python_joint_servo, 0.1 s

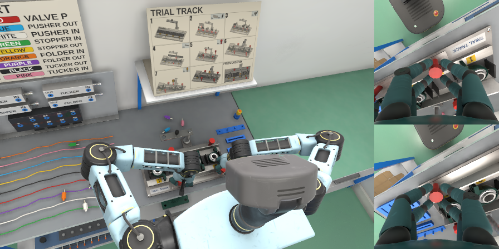R joints 66 63 -99 136 -124 77 -165, 311 -187 66, 7 0 -100, 45 89 3, 13, tips 19 -15 131, 19 15 131, -19 15 131, -19 -15 131. L joints 80 20 -109 118 -114 76 166, 312 14 65, 7 0 -100, 46 89 4, 14, tips 19 15 131, 19 -15 131, -19 -14 131, -19 15 131. Torso joints 791. Base. Camera -2 256 1107, 46 -29 -84, -30 -94 15
right.servo_j([1.158, 1.102, -1.728, 2.379, -2.160, 1.344, -2.881])
right.gripper.move(0.013)
right.move_thumb(0.019, -0.015, 0.131)
right.move_index(0.019, 0.015, 0.131)
right.move_middle(-0.019, 0.015, 0.131)
right.move_ring(-0.019, -0.015, 0.131)
left.servo_j([1.393, 0.347, -1.906, 2.065, -1.990, 1.331, 2.903])
left.gripper.move(0.014)
left.move_thumb(0.019, 0.015, 0.131)
left.move_index(0.019, -0.015, 0.131)
left.move_middle(-0.019, -0.014, 0.131)
left.move_ring(-0.019, 0.015, 0.131)
torso.move(0.791)
base.move(0.000, 0.000, 0.000)

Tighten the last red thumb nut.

right.servo_j([1.159, 1.102, -1.728, 2.379, -2.159, 1.343, -2.888])
right.gripper.move(0.014)
right.move_thumb(0.018, -0.016, 0.131)
right.move_middle(-0.019, 0.014, 0.132)
left.servo_j([1.391, 0.351, -1.904, 2.066, -1.991, 1.327, 2.907])
left.move_index(0.019, -0.015, 0.132)
left.move_middle(-0.019, -0.015, 0.131)
